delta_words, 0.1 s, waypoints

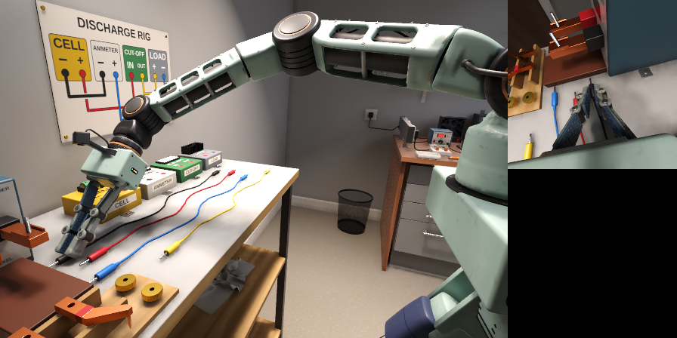R -307 274 426, -27 71 -65, -92 0 38, 11. Base. Camera 298, 1 30 96, 100 -2 0

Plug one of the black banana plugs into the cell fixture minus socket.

R right 1 up 25 away 3 close 11 B500500500
